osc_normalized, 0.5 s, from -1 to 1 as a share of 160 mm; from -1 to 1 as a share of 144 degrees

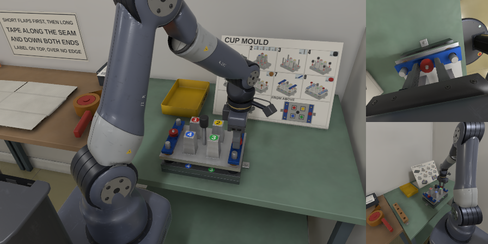R 373 -248 104, 1 -1 -100, -100 2 -1, 36. Base. Camera -297 -297 681, 76 24 -61, 27 -96 -5

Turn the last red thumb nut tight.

[0.001, 0.000, -0.009, 0.000, 0.000, 0.010, 0.68, 0.000, 0.000, 0.000]
